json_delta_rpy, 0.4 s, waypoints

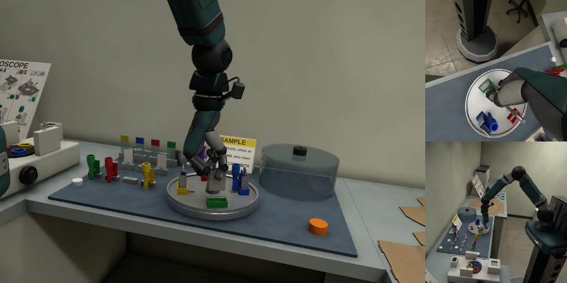R 401 -366 87, 7 -60 -80, -9 79 -60, 0, tips 32 56 112, 20 42 63, 5 45 116. Base. Camera -186 -270 313, 96 -12 -26, -10 -99 7

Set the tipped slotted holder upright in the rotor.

{"arm": {"position": {"x": -2.7, "y": -0.3, "z": -1.6}, "rotation": {"roll": -0.5, "pitch": -0.6, "yaw": -1.1}, "thumb": {"thumb_x": -5.7, "thumb_y": 0.0, "thumb_z": 0.5}, "index": {"index_x": 0.0, "index_y": 0.0, "index_z": -0.1}, "middle": {"middle_x": 0.1, "middle_y": 0.4, "middle_z": 0.2}}}
